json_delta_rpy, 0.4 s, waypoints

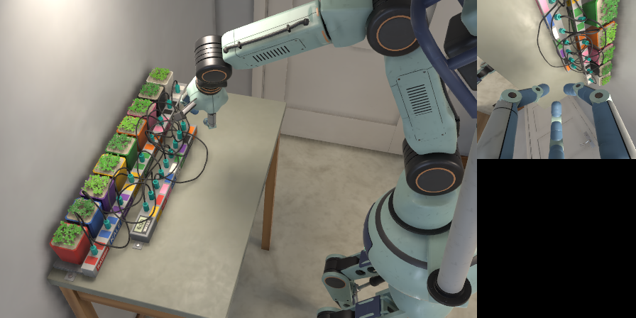R 506 -41 1086, 22 -34 -91, 49 -77 41, 28, tips 0 -22 147, 19 11 146, -19 11 147. Base. Camera 214 810 1909, 16 -65 -74, -97 -23 0

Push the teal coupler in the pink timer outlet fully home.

{"arm": {"position": {"x": -34.1, "y": -29.4, "z": 5.1}, "rotation": {"roll": -0.1, "pitch": 0.4, "yaw": -0.2}, "thumb": {"thumb_x": 0.0, "thumb_y": -0.4, "thumb_z": 0.1}, "index": {"index_x": 0.7, "index_y": 0.6, "index_z": -0.1}, "middle": {"middle_x": 0.4, "middle_y": 0.6, "middle_z": 0.2}}}
